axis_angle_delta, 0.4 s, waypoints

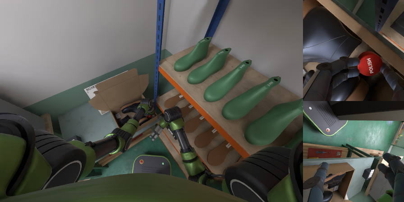R 308 -8 1061, -44 48 -76, -72 32 62, 110, tips 0 -64 151, 12 69 147, -12 59 147. L 536 82 859, 18 31 -93, -31 -88 -35, 41, tips 0 62 145, 12 3 136, -12 5 135. Base. Camera 102 5 1816, 52 4 -85, 7 -100 0

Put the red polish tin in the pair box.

right position: 0.0 0.0 0.0; gripper: 11.1; thumb: 0.0 -0.1 0.0; middle: 0.0 0.0 0.0
left position: 0.0 -0.1 -1.4; rotation: -0.50 -0.80 -0.34 0.2; gripper: 2.6; thumb: 0.0 -2.7 0.2; index: 0.0 1.4 -1.1; middle: 0.0 1.0 -0.7
base: 0.0 0.0 0.0
